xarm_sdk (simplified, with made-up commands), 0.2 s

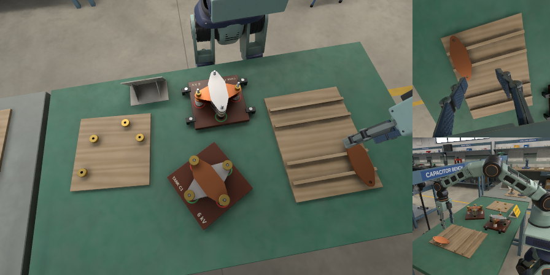R 616 199 140, 0 -1 -100, -2 -100 1, 70. Base. Camera 696 -217 602, -33 3 -94, 17 98 -3
arm.set_servo_cartesian([616.4, 199.1, 140.0, 179.4, 0.2, -1.3])
arm.set_gripper_position(430)
base.move(0.0, 0.0, 0.0)

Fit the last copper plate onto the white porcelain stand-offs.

arm.set_servo_cartesian([645.5, 236.9, 118.0, 179.8, -0.2, -1.3])
